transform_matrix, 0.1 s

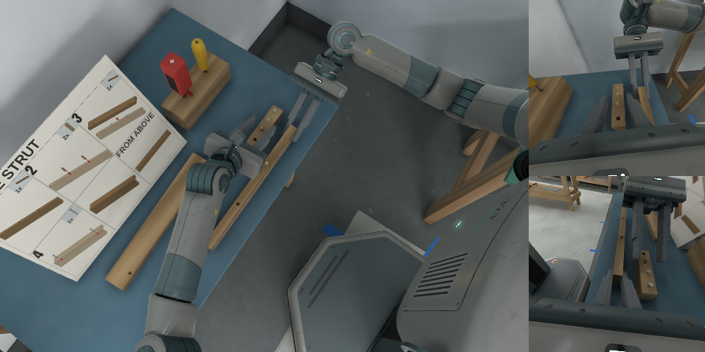R 502 -161 20, -4 80 -60, 100 5 0, 18. L 563 -117 60, 11 -82 -56, -99 -14 0, 44. Base. Camera 295 220 1002, 19 -24 -95, -80 -60 0
right matrix: -0.029 0.999 -0.039 0.502 0.602 0.049 0.797 -0.161 0.798 0.000 -0.603 0.020; gripper: 0.018
left matrix: 0.079 -0.991 0.111 0.563 -0.558 -0.136 -0.819 -0.117 0.826 0.003 -0.564 0.060; gripper: 0.044
base: 0.000 0.000 0.000

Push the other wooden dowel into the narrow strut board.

right matrix: -0.029 0.999 -0.039 0.502 0.598 0.049 0.800 -0.160 0.801 -0.001 -0.599 0.019; gripper: 0.000
left matrix: 0.079 -0.989 0.121 0.563 -0.563 -0.145 -0.814 -0.116 0.823 -0.004 -0.568 0.057
